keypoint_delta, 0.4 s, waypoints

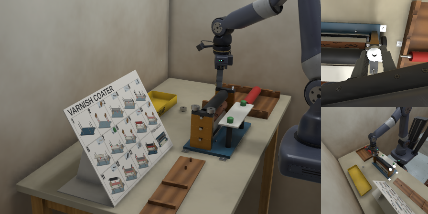R 238 543 1646, 0 100 0, 9 0 100, 27. Base. Camera 705, 1 37 93, 100 -2 0

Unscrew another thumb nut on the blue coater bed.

R500499501517501530484501467 B500500500
